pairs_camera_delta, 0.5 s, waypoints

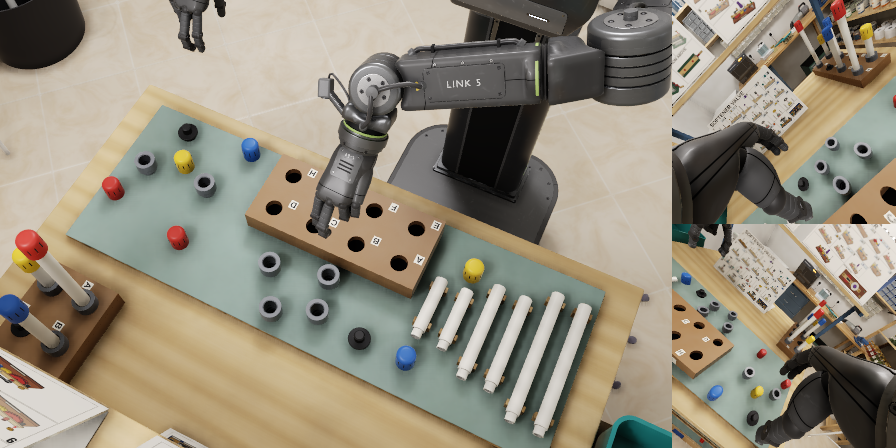R -204 -313 1146, 3 46 89, -43 81 -40, 66, tips 13 -1 105, 20 76 106, 5 79 105, -8 34 56, -18 32 50. L 1 -25 1017, 3 46 89, 50 -78 38, 66, tips 13 1 105, 20 -76 106, 5 -79 105, -8 -33 56, -18 -32 50. Base. Camera 1155, -3 -46 -89

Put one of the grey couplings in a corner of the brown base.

R: position x=-34 y=+182 z=+78 rotation rx=-0.6 ry=-5.4 rz=-10.4 grip=-19 thumb thumb_x=+0 thumb_y=+9 thumb_z=+0 index index_x=+0 index_y=-6 index_z=-1 middle middle_x=+0 middle_y=-10 middle_z=+0 ring ring_x=+0 ring_y=+0 ring_z=+0 little little_x=+1 little_y=+0 little_z=+0 | L: position x=-34 y=+135 z=+102 rotation rx=+0.5 ry=+10.2 rz=+20.6 grip=-19 thumb thumb_x=+0 thumb_y=-9 thumb_z=+0 index index_x=+0 index_y=+6 index_z=-1 middle middle_x=+0 middle_y=+10 middle_z=+0 ring ring_x=+0 ring_y=+0 ring_z=-1 little little_x=+0 little_y=+0 little_z=-1 | base forward=+0 left=+0 turn_left=+0.0
